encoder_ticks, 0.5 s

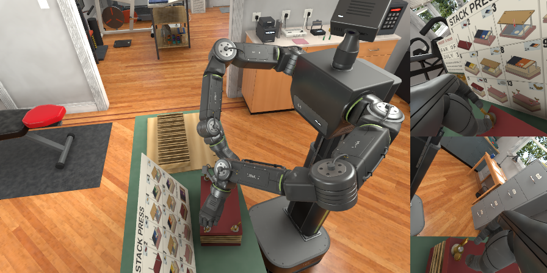R joints 105 15 -133 90 -20 41 77, 448 10 157, 8 7 -99, -61 80 1, 10, tips 13 23 104, 13 56 106, 5 36 63, -8 34 55, -18 33 50. L joints 93 30 -115 90 53 -73 115, 606 169 154, 5 -7 -100, -77 -64 1, 10, tips 13 -23 105, 13 -56 105, 5 -36 63, -8 -34 55, -18 -32 50. Torso joints 847. Base. Camera 744 572 922, -24 -70 -68, -94 35 -2
3242,2222,532,3073,1816,2517,2923,10,13,23,104,13,56,106,5,36,63,-8,34,55,-18,33,50,3102,2393,739,3078,2653,1219,3357,10,13,-23,105,13,-56,105,5,-36,63,-8,-34,55,-18,-32,50,847,0,0,2048

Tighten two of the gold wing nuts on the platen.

3139,2159,657,2882,1663,2879,2590,10,13,24,104,12,56,105,5,37,62,-8,33,55,-18,33,50,3181,2198,572,2914,2946,1122,3785,11,13,-23,105,13,-55,105,5,-36,63,-8,-34,55,-18,-33,50,846,0,0,2048
